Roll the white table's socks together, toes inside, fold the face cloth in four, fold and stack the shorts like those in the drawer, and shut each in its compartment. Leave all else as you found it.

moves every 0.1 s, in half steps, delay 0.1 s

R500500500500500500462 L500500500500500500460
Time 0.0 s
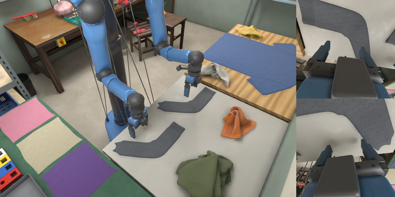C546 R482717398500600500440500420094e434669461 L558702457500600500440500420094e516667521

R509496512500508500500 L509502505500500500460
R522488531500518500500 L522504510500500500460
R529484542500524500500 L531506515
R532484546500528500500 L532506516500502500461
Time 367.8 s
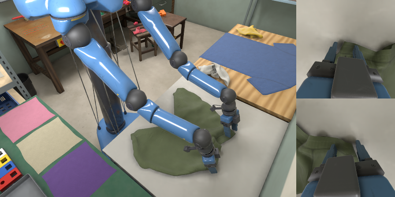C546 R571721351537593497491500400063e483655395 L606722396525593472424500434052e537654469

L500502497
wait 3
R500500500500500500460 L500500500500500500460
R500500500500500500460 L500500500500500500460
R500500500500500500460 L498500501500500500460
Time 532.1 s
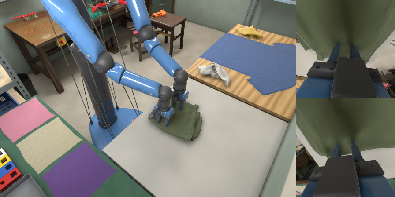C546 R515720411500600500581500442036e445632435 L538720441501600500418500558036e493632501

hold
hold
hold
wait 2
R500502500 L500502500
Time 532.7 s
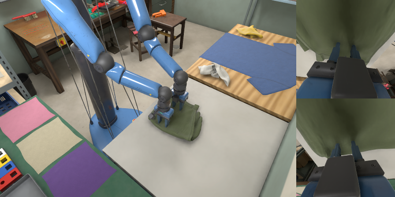C546 R515721411500600500581500442036e445632435 L538721441501600500418500558036e493632501

hold
hold
R500502500 L500502500
hold
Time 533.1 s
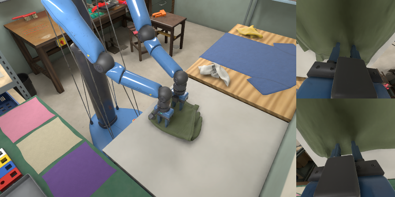C546 R515721411500600500581500442036e445632434 L538721441501600500418500558036e493632500

R500504500
hold
R500502500
L500502500
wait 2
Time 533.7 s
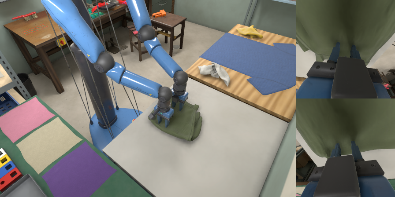C546 R515721411500600500581500442036e445632434 L538721441501600500418500558036e494632500

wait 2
R498502501 L499500498
R488502497 L489500495
R478502494500502500500 L480502493
R471502491 L473502490500502500500
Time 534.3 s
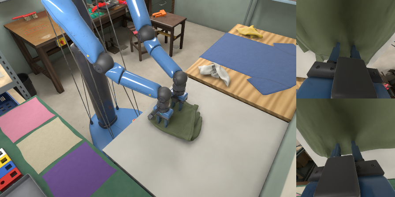C546 R514721411500600500581500442036e444632435 L537722441501600500418500558036e493632500

R470502490 L471502491
R471502491 L471502491498502501500
R471502491500502500500 L473502490
R471504491 L475502489
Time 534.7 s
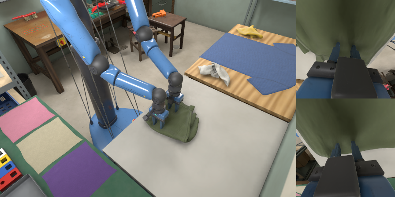C546 R508721409501600500581499441036e438635435 L531722439500600500419501559036e490633501

R474504492 L475502489
R471504491501500502500 L473502490500502500500
R471502491501502502500 L473502490
R471504491 L473502490501502502500
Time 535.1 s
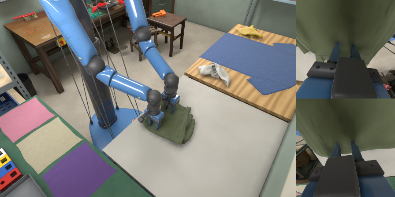C546 R502722407500600500580500440036e432637436 L525722436501600499420501560036e488633501

R474504492 L477502492
R484504495 L484502495
hold
hold
